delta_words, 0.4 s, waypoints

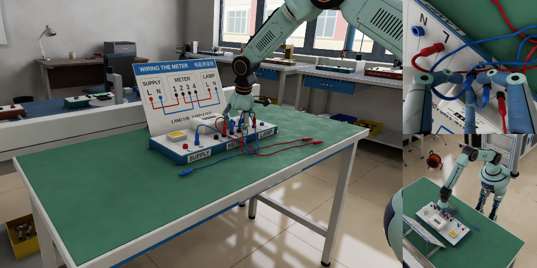R 153 359 1065, 0 96 29, -69 21 -69, 27, tips 0 -22 132, 18 11 133, -18 11 133. Base. Camera 423, 1 35 94, 100 -2 0

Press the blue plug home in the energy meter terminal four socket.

R left 1 down 2 away 2 tipnear 16 ccw 11 tipright 2 close 12t500506500i496497500m506496500 B500500500
